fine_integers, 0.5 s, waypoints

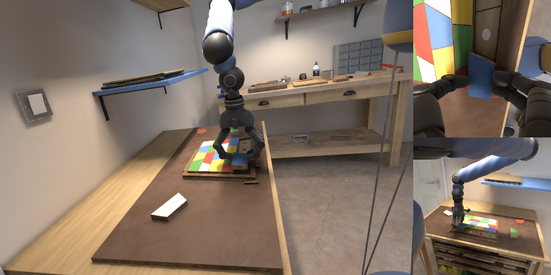R 577 -241 65, 1 0 -100, -95 31 -1, 43, tips 0 -36 159, 15 29 160, -15 29 160. Base. Camera 718 419 388, -6 -94 -32, -98 11 -16
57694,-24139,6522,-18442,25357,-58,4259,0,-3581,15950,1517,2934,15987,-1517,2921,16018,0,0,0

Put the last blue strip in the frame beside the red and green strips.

57055,-23776,6215,-18421,25382,-65,2772,0,-2989,15741,1517,2732,15888,-1517,2420,15815,4,0,-2
